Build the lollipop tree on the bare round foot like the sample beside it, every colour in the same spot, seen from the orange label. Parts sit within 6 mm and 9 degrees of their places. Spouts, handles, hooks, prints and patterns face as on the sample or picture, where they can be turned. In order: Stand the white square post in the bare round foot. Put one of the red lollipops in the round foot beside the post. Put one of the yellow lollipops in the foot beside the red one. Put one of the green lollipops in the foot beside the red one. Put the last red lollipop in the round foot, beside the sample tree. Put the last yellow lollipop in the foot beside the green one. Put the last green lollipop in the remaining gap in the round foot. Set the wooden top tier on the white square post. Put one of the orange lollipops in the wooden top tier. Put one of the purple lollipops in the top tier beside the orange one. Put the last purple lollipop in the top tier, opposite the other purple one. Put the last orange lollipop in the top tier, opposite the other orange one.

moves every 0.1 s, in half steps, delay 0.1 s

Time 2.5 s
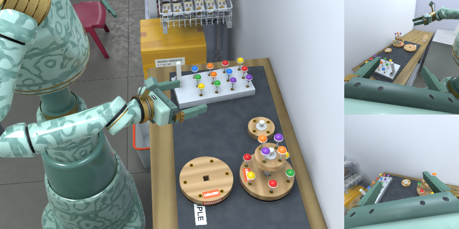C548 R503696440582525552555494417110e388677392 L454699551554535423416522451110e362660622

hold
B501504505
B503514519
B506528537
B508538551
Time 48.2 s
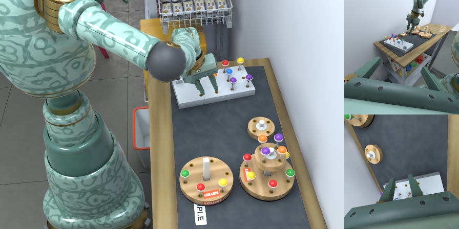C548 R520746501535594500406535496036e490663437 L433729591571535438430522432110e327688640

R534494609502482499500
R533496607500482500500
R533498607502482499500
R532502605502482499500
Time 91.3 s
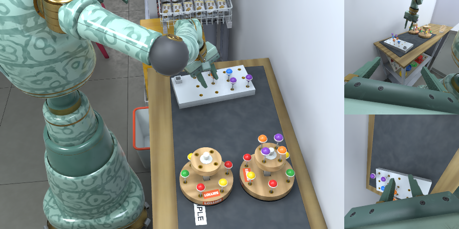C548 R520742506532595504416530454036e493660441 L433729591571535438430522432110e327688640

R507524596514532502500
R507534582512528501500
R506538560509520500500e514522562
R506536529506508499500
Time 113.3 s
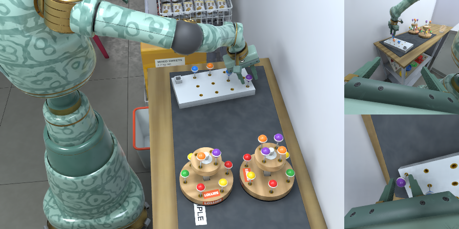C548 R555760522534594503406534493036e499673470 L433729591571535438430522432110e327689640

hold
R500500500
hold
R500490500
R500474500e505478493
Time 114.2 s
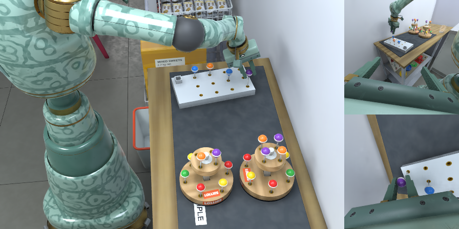C548 R554751520535594503406535494022e500665462 L433729591571535438430522432110e327689640

R456456415500510500500
R451464406498510501500
R449468402498510501500
R450472404499512503500
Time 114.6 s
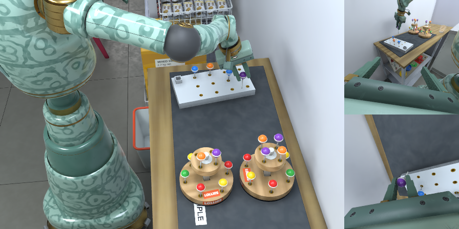C548 R545742502535594501406535500022e493659442 L433729591571535438430522432110e327689640

R449472402501512502500
R449472402500512500500
R448472401498512501500
R449474402498512501500
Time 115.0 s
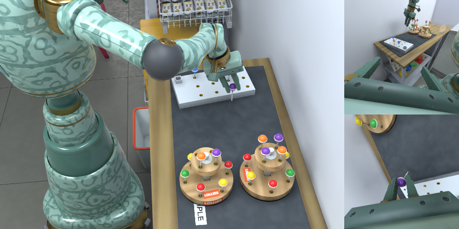C548 R534736482535594498407535508022e480656422 L433729591571535438430522432110e327689640

R449474402498510501500
R449474402498510501500
R449472402501512502500
R449472402501512502500e396492443
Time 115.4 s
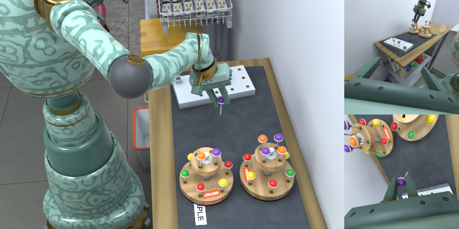C548 R523731461534594495407535515022e461653408 L433729591571535438430522432110e327689640

R449474402500512500500e393498454
R448478403498510501500e390496462
R449484407498510501500e399492474
R454498411500510500500e409496484
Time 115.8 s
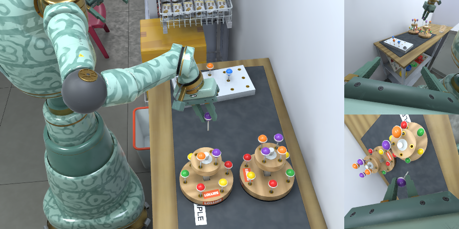C548 R511726441534594493409534522022e438652399 L433729591571535438430522432110e327688640

R465514433500508500500
R482526465
R494524489498502501500
R502512499
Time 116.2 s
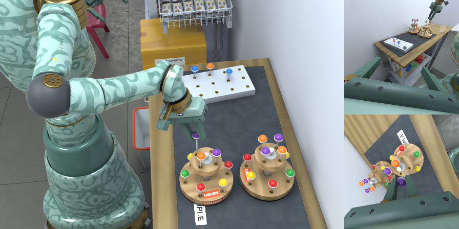C548 R505729429533594491410534527022e430652398 L433729591571535438430522432110e327689640

hold
hold
hold
R500500500
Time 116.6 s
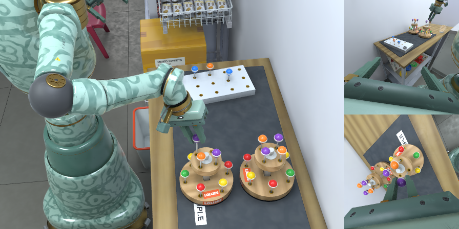C548 R505730429533594491410534527022e430652399 L433729591571535438430522432110e327689640

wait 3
R497506499
R496516497
R498520496497500499500
R500522500
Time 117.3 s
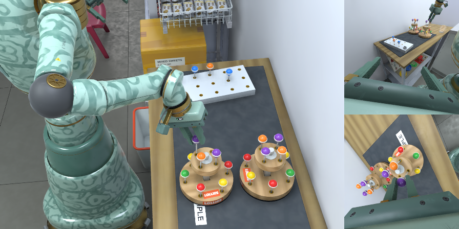C548 R505733429533594490410534527022e431652399 L433729591571535438430522432110e327689640

R501522502496500500500e514510502
R501518502496500500500
R500510500
hold
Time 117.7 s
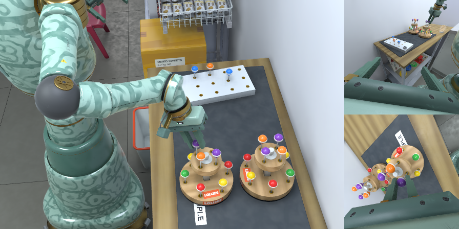C548 R505737429533594488410535526022e433654399 L433729591571535438430522432110e327689640

hold
hold
R500500500500500500514
hold
hold
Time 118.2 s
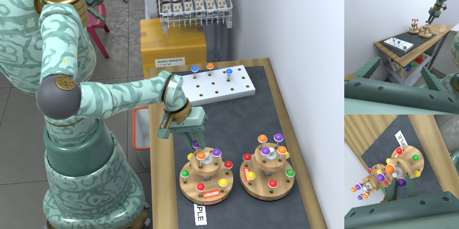C548 R505737429533594488410535526037e433654399 L433729591571535438430522432110e327689640

hold
R496490502
R490472503
R489458517
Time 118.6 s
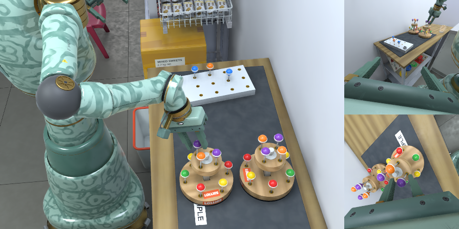C548 R505736429533594488410535526036e432653399 L433729591571535438430522432110e327689640

R495454539500498500500e502492499
R505466565503494501500e532504506
R513488590503490501500e564506510
R515506607503490501500e594508521
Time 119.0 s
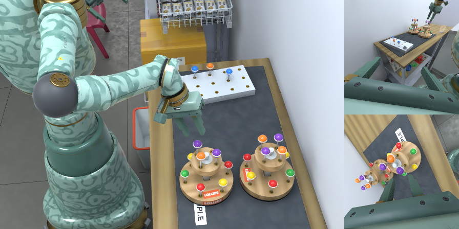C548 R504727439533594490409535524036e438653400 L433729591571535438430522432110e327688640

R515516612504490500500e603508530
R515518612504488500500e606508540
R514520610504488500500
R514520610504490500500
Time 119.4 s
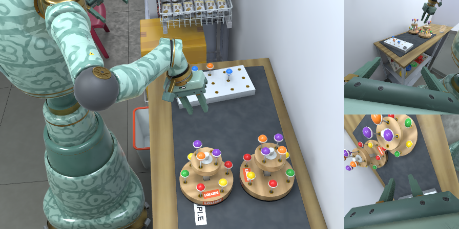C548 R508731463534594494408534517036e461654408 L433729591571535438430522432110e327689640

R514520610505490502500
R514520610505488502500
R514520610504488500500e588508587
R513520608504490500500
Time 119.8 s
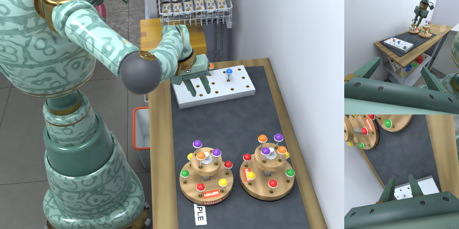C548 R512735487533594500406533510036e481656424 L433729591571535439430522432110e327688640

R514518610504490500500
R514520610504488500500
R513518608504488500500
R513520608504490500500
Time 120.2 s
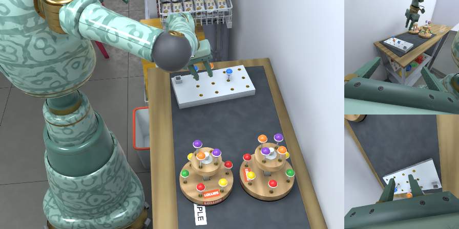C548 R515740510533594504406533504036e495659444 L433729591571535439430522432110e327688640

R513524608504490500500
R514530601504490500500e524518594
R513540590504490500500
R512542566
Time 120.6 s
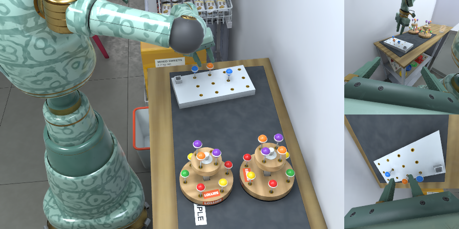C548 R518745532533594509406533498036e500664465 L433729591571535439430522432110e327688640

R508540532502496499500
R505528509
hold
hold
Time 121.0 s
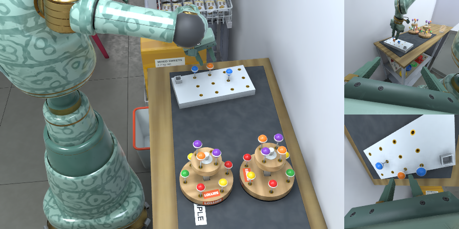C548 R520753539533594510406533496036e500668470 L433729591571535438430522432110e327688640

hold
hold
R501500497
hold
hold
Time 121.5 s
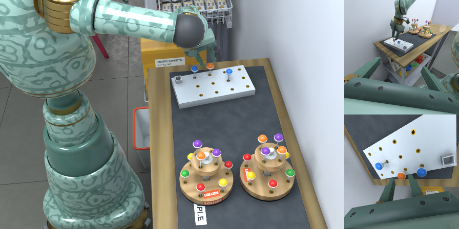C548 R520753539533594511406533496036e500668470 L433729591571535438430522432110e327689640

hold
R503510501
R505520502
R508526503501500502500
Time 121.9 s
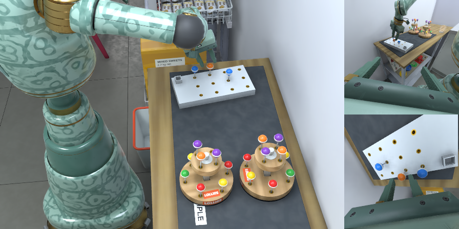C548 R521755539533594511406533496036e500669470 L433729591571535438430522432110e327689640

R510528502
R508524503
R505518502
R503508501500498500500
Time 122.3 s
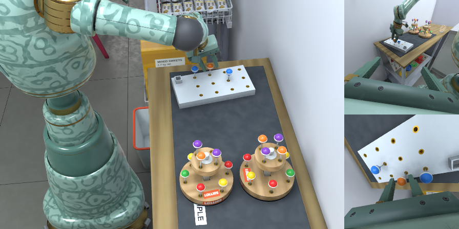C548 R522760540532594511405532496036e499672472 L433729591571535438430522432110e327688640

hold
hold
R500500500500500500482
hold
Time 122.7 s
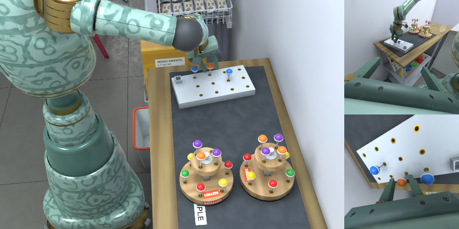C548 R523761540532594511406532495031e499672472 L433729591571535438430522432110e327688640

hold
hold
R498496501
R498482501
R499466498
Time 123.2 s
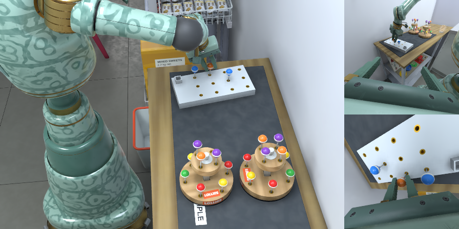C548 R523759540532594511406533495022e499671472 L433729591571535438430522432110e327689640

R500454491500502500500
R498450479500504500500
R497450452500508500500
R497454425500512500500
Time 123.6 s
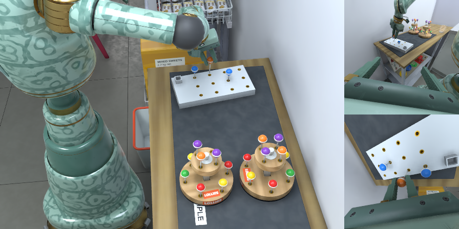C548 R522749535532594510406533498022e500666465 L433729591571535438430522432110e327689640

R494462406498516501500e487468419
R495468399498518501500e479470412
R497472398498518501500e471476409
R496474396498518501500e463482411
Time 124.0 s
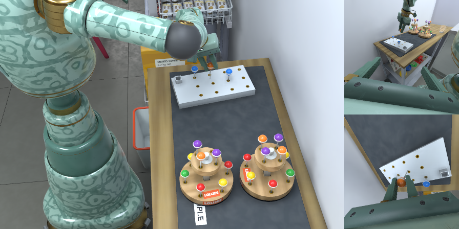C548 R521742514533594507406532510022e495660446 L433729591571535438430522432110e327689640

R494476397500518500500e456480410
R493476395500518500500
R495476395498518501500
R496474396498518501500
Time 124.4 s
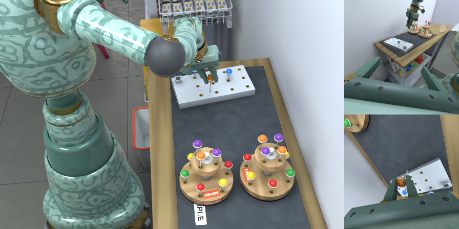C548 R520737492534594502408532522022e484656427 L433729591571535438430522432110e327689640

R496474396500518500500
R494474397500518500500
R494474397498518501500
R496476396498518501500
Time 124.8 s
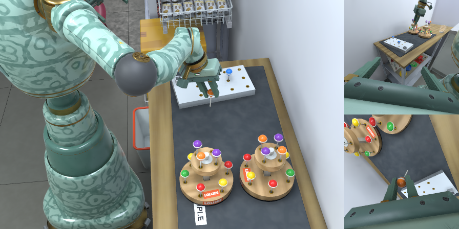C548 R518731470533594498411532534022e467654412 L433729591571535438430522432110e327689640

R495476399500518500500
R494476397500518500500e420500458
R494478397497518499500e423502468
R494482397498518501500e428500474
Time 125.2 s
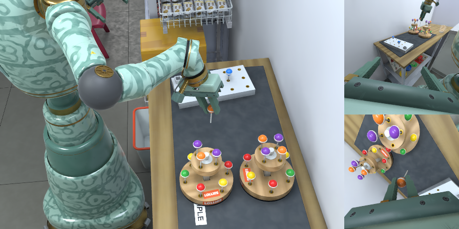C548 R517726448533594494417532545022e450654403 L433729591571535438430522432110e327689640

R495494403500516500500e439500482
R496510419500514500500e456504489
R498524449e479504495
R500526482
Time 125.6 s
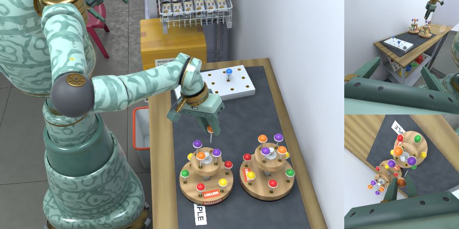C548 R516728432531595491421531553022e440654400 L433729591571535438430522432110e327689640

R501516497
hold
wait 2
R500500500
hold
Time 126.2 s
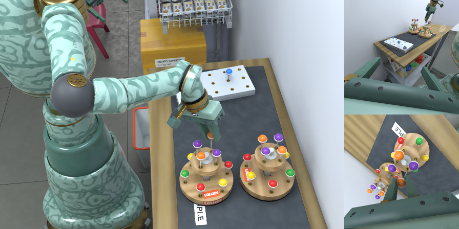C548 R516730431531594491421531553022e441654400 L433729591571535438430522432110e327689640

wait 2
R501508497
R501516497499502498500
R501520497496502497500
R500520500495500498500
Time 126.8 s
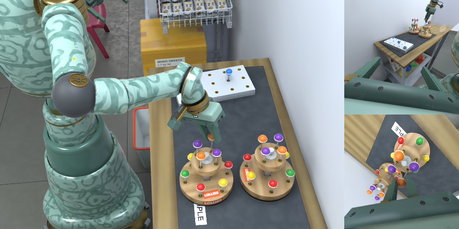C548 R516733431532594490422532553022e442654400 L433729591571535438430522432110e327689640

R498520501495500498500
R498518501495500498500
R498512501
hold
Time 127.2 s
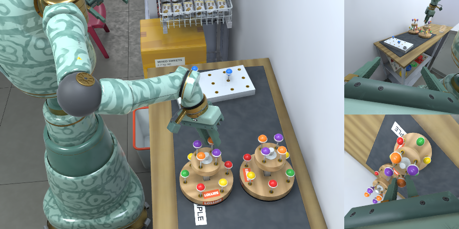C548 R516737431533593486422535552022e444654401 L433729591571535438430522432110e327689640

hold
hold
R500498500500500500514
hold
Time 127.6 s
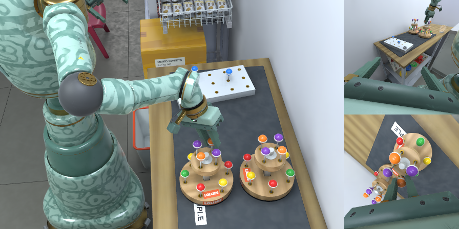C548 R516737431533593486422535552036e444654401 L433729591571535438430522432110e327689640

hold
hold
R496490500
R490474503
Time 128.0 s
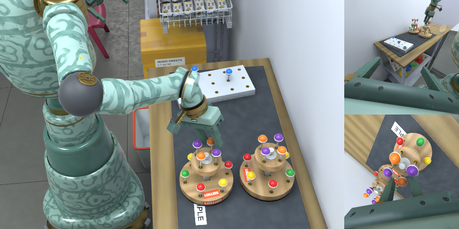C548 R516736431533593486422535552036e444654401 L433729591571535438430522432110e327689640

R484456504498500501500e474498493
R478442505499500503500e469496493 Le497500499
R465432502499500512500e470490495
R445430495497500524500
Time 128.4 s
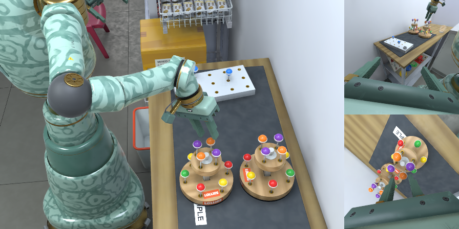C548 R511725432530594486421533552036e437653399 L433729591571535438430522432110e327689640

R434434489496498531500
R431442489495498534500
R441456490495500530500
R458470493496500522500e496482500
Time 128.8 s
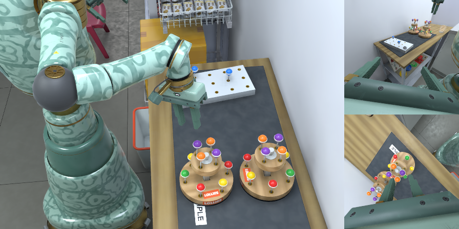C548 R497712430509598483415517550036e433646399 L433729591571535438430522432110e327689640

R477482494498500513500
R490492498
R496500500499500503500
hold
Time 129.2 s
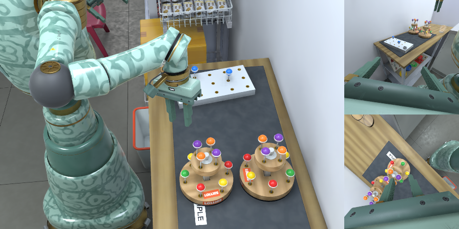C548 R494710429504598482414513550036e433645399 L433729591571535438430522432110e327689640

R500500500
hold
hold
hold
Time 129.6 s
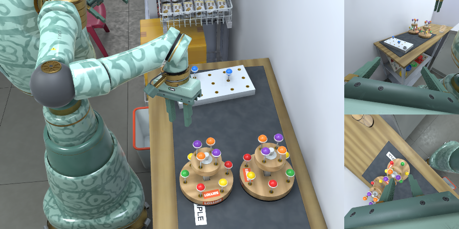C548 R494710429504598482414512550036e433645399 L433729591571535438430522432110e327689640

hold
hold
hold
hold
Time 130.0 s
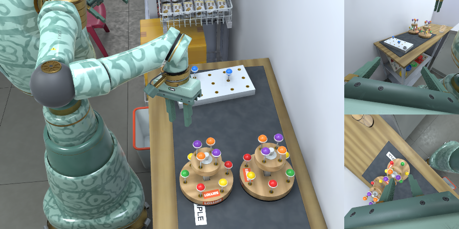C548 R494710429504598482414512550036e433645399 L433729591571535438430522432110e327689640

done
